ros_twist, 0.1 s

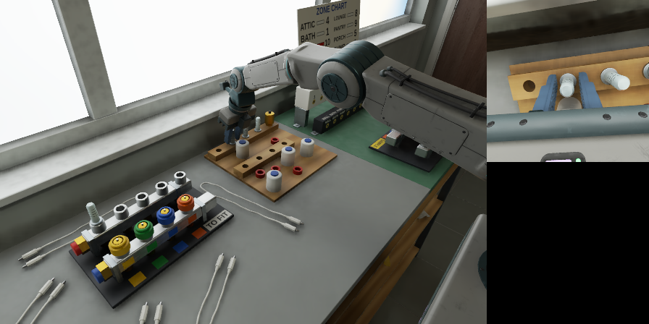R 828 -91 50, 29 -2 -96, -7 -100 0, 30. Base. Camera 189 502 571, 57 -58 -58, -71 -70 0

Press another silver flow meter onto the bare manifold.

twist: {linear: {x: 0.000, y: 0.000, z: 0.000}, angular: {x: 0.00, y: 0.00, z: 0.00}}
gripper: {position: 0.030}
cmd_vel: {linear: {x: 0.000, y: 0.000}, angular: {z: 0.00}}
